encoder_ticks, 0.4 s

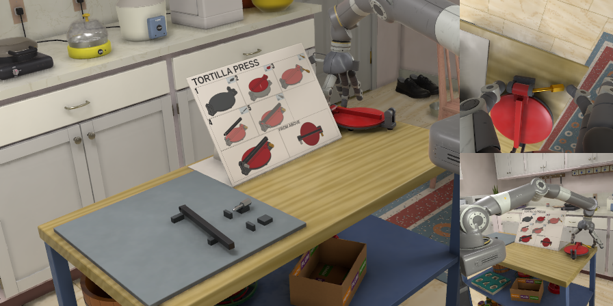R joints 1 70 -31 49 15 86 13, 777 -127 36, -2 16 -99, 39 -91 -15, 123, tips 0 -74 176, 30 124 158, 0 72 178, -30 125 157. Torso joints 744. Camera -687 1150 734, 79 -47 -40, -54 -84 -8
2057,2846,1690,2607,2223,3028,2196,123,0,-74,176,30,124,158,0,72,178,-30,125,157,744

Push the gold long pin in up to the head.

2057,2851,1692,2606,2225,3023,2198,121,0,-72,176,30,124,157,0,69,178,-30,125,157,744
